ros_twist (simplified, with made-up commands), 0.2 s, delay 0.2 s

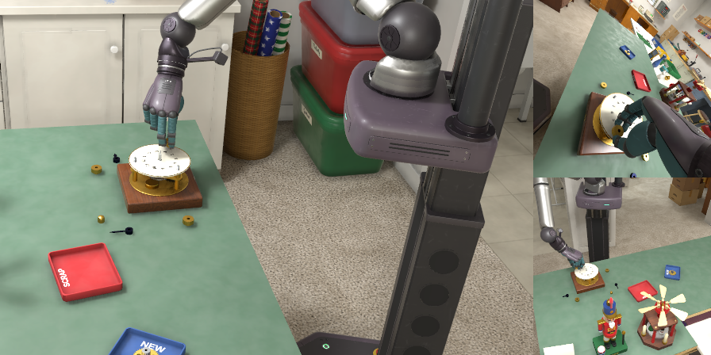R 517 -59 103, 0 0 -100, 3 100 0, 13, tips 15 32 124, 24 62 125, 6 59 125, -10 43 56, -22 42 50. Base. Camera 260 1416 977, 2 -84 -54, -99 -9 11

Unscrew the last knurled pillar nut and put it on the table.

twist: {linear: {x: -0.009, y: -0.002, z: 0.001}, angular: {x: 0.00, y: 0.00, z: 0.00}}
gripper: {position: 0.000}
thumb: {thumb_x: 0.000, thumb_y: 0.000, thumb_z: 0.000}
index: {index_x: 0.000, index_y: 0.000, index_z: 0.000}
middle: {middle_x: 0.000, middle_y: 0.000, middle_z: 0.000}
ring: {ring_x: 0.000, ring_y: 0.000, ring_z: 0.000}
little: {little_x: 0.000, little_y: 0.000, little_z: 0.000}
cmd_vel: {linear: {x: 0.000, y: 0.000}, angular: {z: 0.00}}
